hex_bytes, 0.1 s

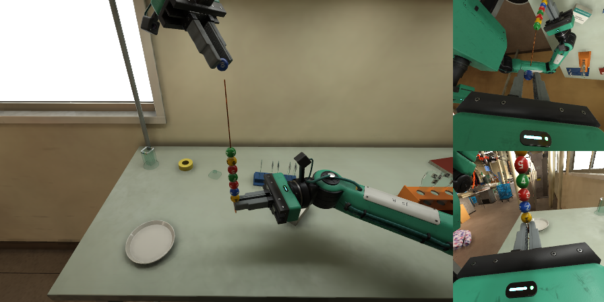R 28 372 329, -99 4 -17, -17 -4 98, 4. L -13 75 371, 48 69 -53, 63 14 76, 19. Base. Head 1 35. Camera 501, 0 57 82, 100 0 0

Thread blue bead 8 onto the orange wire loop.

800800800800800800FFF7F98028037FB8047F5DAE800800800800800
